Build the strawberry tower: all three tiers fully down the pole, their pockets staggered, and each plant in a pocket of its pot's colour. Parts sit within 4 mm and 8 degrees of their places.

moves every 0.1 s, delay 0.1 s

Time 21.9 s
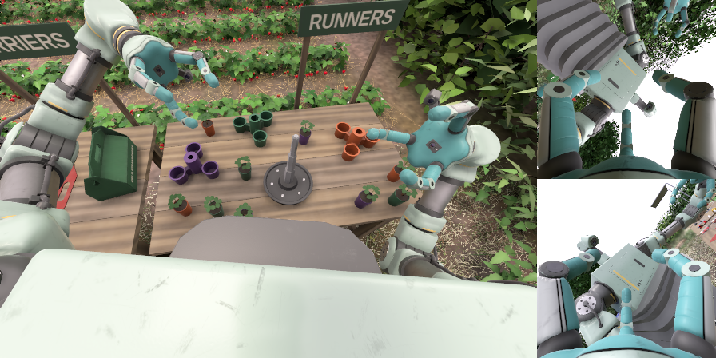C560 R547555299414456473460589481081t500451646i542524646m458524646e578628267 L463557325572513432569474568082t500549647i542475647m458476646e386575309

R520480507474486515500 L519504533472486488500e520537495
R522480509474486515500 L521505537472484488500e521535495
R522481512474485515500 L523506540473483489500
R523482514474485515500e484504500 L523506543473482489500
R523482517474485514500e487503500 L524506545474482490500
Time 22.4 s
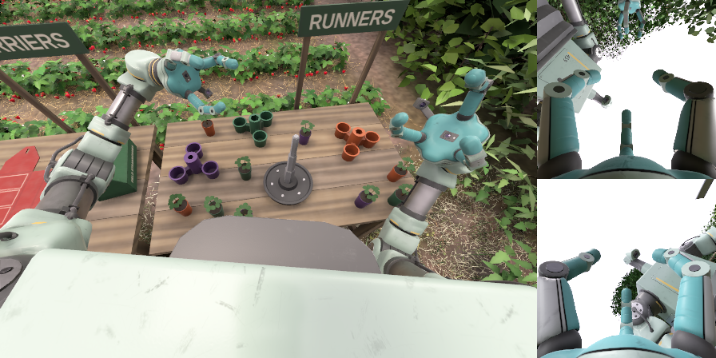C560 R557545304434427480451562439081t500451646i542524646m458524646e569631266 L473558342585473454547498588082t500549647i542475647m458476646e395592307

R523483520473485514500e491502499 L523507547473481491500
R522484522473485513500e495502497 L523507548473480492500
R521486524473485513500 L522509550473480493500
R519488526473485513500 L521511551473480493500
R517490528472485512500 L520513551472481494500
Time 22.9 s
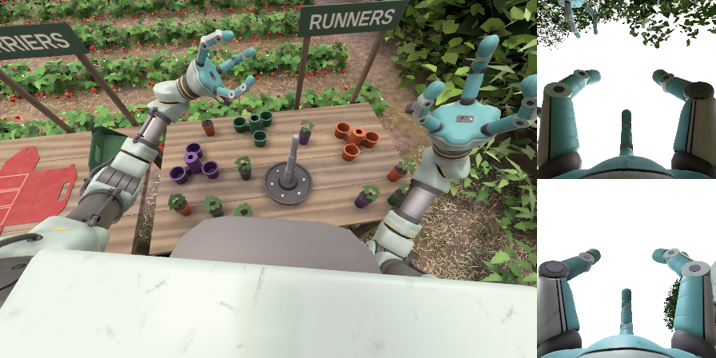C560 R567538315454411501460520411081t500451646i542524646m458524646e565632265 L483561366587451497522532592082t500549647i542475647m458476646e405604304

R515492530472485511500 L519516549472482495500
R512495531472486511500 L517518547471482496500
R510497532472486510500 L516521545471482497500
R506501532471487510500 L515525543470483498500
R504504532470487509500 L514528540470484499500
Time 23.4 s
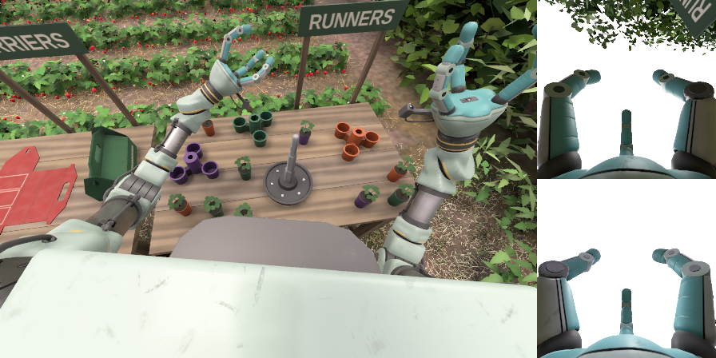C560 R574536332466413535484469406081t500451646i542524646m458524646e575631260 L491572392577456547500573568082t500549647i542475647m458476646e416611302

R500508531470488509500 L514531536470485500500
R498511531469488508500 L513533531470485501500
R495515529469489507500 L512536526469486502500
R494519527469490506500 L510539522469486502500
R492523524468491505500 L508543517469486503500
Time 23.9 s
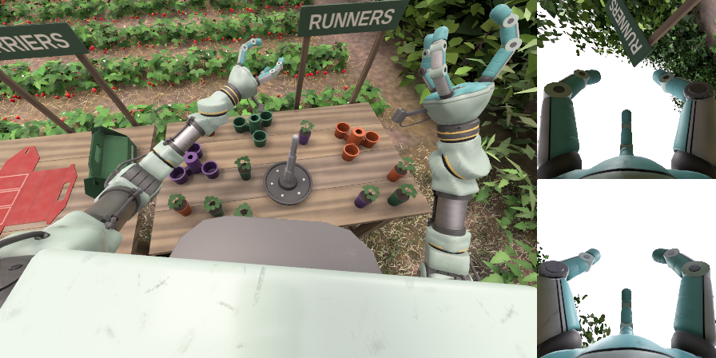C560 R573541346467430563505432427081t500451646i542524646m458524646e593625252 L497587406565483574490595531082t500549647i542475647m458476646e415606307

R490527522468492504500 L506546512469486504500
R490532519467494503500 L504547506468487506500
R490535516467495502500 L502548501468488507500
R491538511467497500500 L500548496468488508500
R493541507467498499500 L497549492469488508500
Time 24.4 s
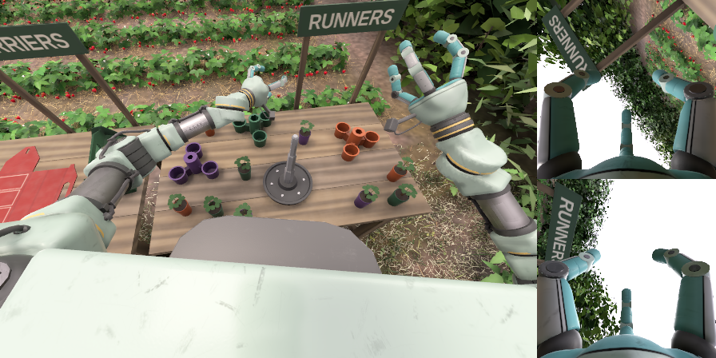C560 R568558357461471587516404475081t500451646i542524646m458524646e627594247 L499612411545531583481595475082t500549647i542475647m458476646e416591319

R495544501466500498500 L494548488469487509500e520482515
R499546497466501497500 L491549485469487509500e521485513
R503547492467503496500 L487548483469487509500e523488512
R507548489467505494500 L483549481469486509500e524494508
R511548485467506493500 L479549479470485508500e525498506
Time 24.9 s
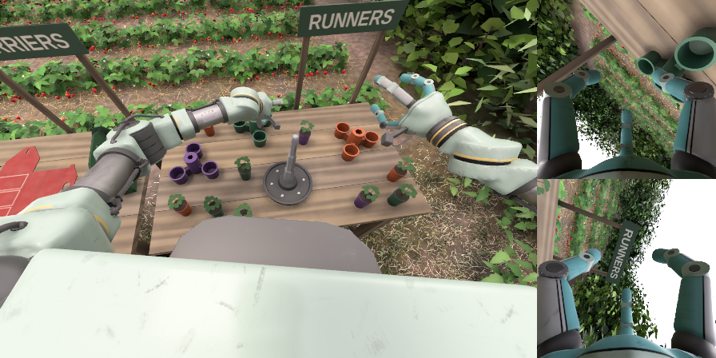C560 R568579357463514592513403521081t500451646i542524646m458524646e636572249 L494634405525569568478572434082t500549647i542475647m458476646e422586323

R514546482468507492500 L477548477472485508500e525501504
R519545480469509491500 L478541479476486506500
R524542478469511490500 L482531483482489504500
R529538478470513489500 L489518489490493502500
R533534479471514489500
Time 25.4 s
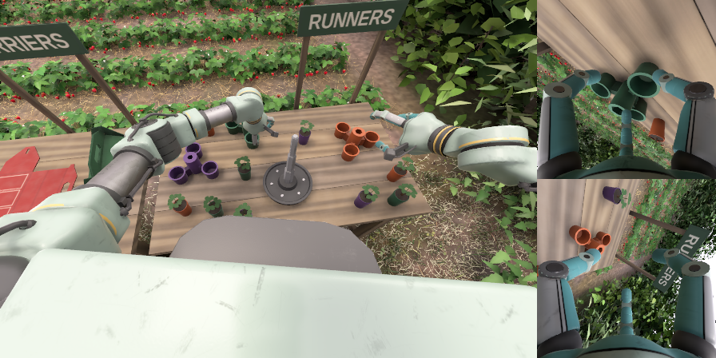C560 R579603347483564575508425566081t500451646i542524646m458524646e638563252 L484655396505592540490540409082t500549647i542475647m458476646e431587324

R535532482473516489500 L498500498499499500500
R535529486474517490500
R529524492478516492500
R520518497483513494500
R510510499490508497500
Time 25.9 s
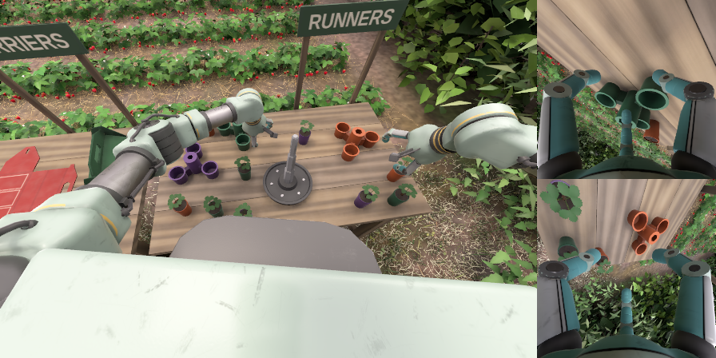C560 R593616342506587549517451585081t500451646i542524646m458524646e636563258 L484655396504592539491539408082t500549647i542475647m458476646e432587324

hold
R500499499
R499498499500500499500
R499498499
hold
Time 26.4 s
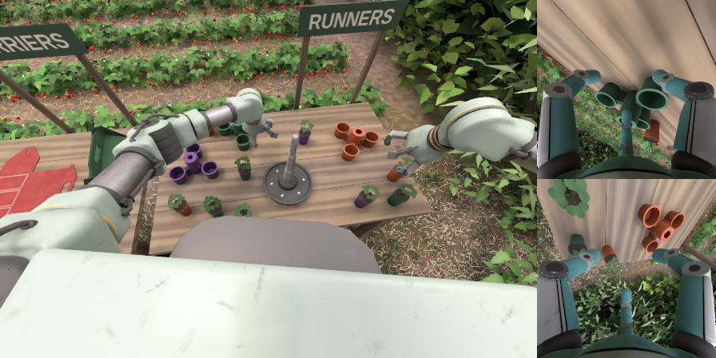C560 R595618341510590543520456587081t500451646i542524646m458524646e635564262 L484655396504592539491539409082t500549647i542475647m458476646e432587324

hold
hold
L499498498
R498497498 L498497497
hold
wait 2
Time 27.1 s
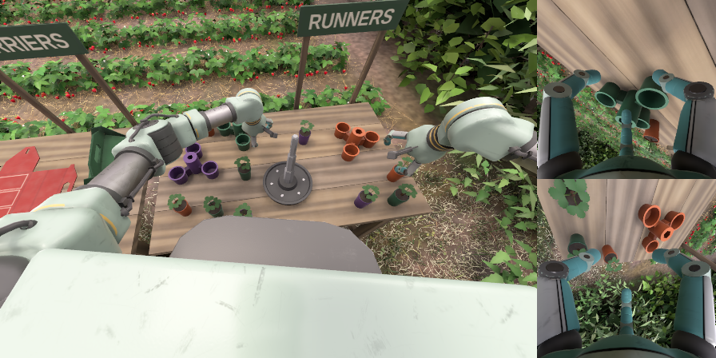C560 R595618341510590543520456587081t500451646i542524646m458524646e635564262 L484655395504592539491539409082t500549647i542475647m458476646e431587324

hold
L490491495500504500500
L479485491500507500500
L463483486500506500500
R498498498500500500500 L457488482
L462502484500499500500
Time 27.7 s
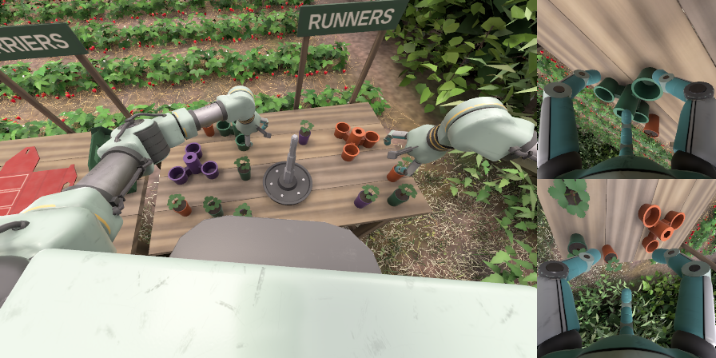C560 R595618341510590543520456587081t500451646i542524646m458524646e634564262 L476651392507592539485539409082t500549647i542475647m458476646e417585322

L475514490500496500500
L489515495
L496508498
R500499500 L499500499500499500500
hold
